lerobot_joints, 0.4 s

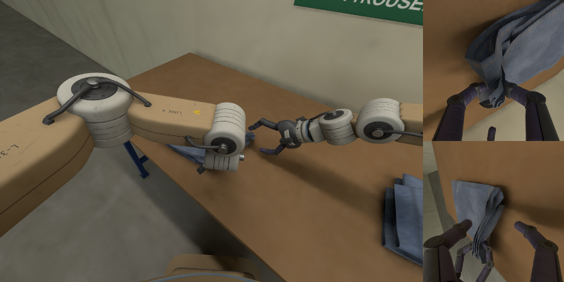R joints 94 43 -114 100 -19 -1 -89, 509 -135 876, 41 62 -67, -42 -53 -74, 73, tips 0 -45 146, 0 44 147. L joints 89 -13 -102 82 -80 -42 49, 470 -16 857, 65 -4 -76, 56 70 45, 8, tips 0 15 144, 0 -9 142. Torso joints 453. Base. Head 3 49. Camera 104 2 1320, 66 4 -75, 6 -100 0
{"right_j1.pos": 94.1, "right_j2.pos": 42.9, "right_j3.pos": -114.4, "right_j4.pos": 99.8, "right_j5.pos": -19.4, "right_j6.pos": -1.4, "right_j7.pos": -88.5, "right_grip.pos": 58, "right_thumb_x.pos": 0.0, "right_thumb_y.pos": -45.5, "right_thumb_z.pos": 145.8, "right_index_x.pos": 0.0, "right_index_y.pos": 44.4, "right_index_z.pos": 146.7, "left_j1.pos": 89.3, "left_j2.pos": -13.0, "left_j3.pos": -102.0, "left_j4.pos": 82.0, "left_j5.pos": -80.0, "left_j6.pos": -41.8, "left_j7.pos": 49.5, "left_grip.pos": 6, "left_thumb_x.pos": 0.0, "left_thumb_y.pos": 15.1, "left_thumb_z.pos": 144.0, "left_index_x.pos": 0.0, "left_index_y.pos": -9.4, "left_index_z.pos": 141.9, "t1.pos": 453.4, "forward.pos": 0.0, "left.pos": 0.0, "turn_left.pos": 0.0, "pan.pos": 3.3, "tilt.pos": 48.6}

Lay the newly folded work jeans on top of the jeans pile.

{"right_j1.pos": 94.3, "right_j2.pos": 43.0, "right_j3.pos": -114.3, "right_j4.pos": 100.0, "right_j5.pos": -19.6, "right_j6.pos": -1.4, "right_j7.pos": -88.4, "right_grip.pos": 59, "right_thumb_x.pos": 0.0, "right_thumb_y.pos": -45.7, "right_thumb_z.pos": 145.8, "right_index_x.pos": 0.0, "right_index_y.pos": 44.3, "right_index_z.pos": 146.7, "left_j1.pos": 95.1, "left_j2.pos": -10.7, "left_j3.pos": -102.1, "left_j4.pos": 85.0, "left_j5.pos": -77.6, "left_j6.pos": -35.0, "left_j7.pos": 50.2, "left_grip.pos": 0, "left_thumb_x.pos": 0.0, "left_thumb_y.pos": -14.0, "left_thumb_z.pos": 127.9, "left_index_x.pos": 0.0, "left_index_y.pos": 25.4, "left_index_z.pos": 119.2, "t1.pos": 451.8, "forward.pos": -0.1, "left.pos": -0.1, "turn_left.pos": 0.0, "pan.pos": 3.3, "tilt.pos": 48.6}
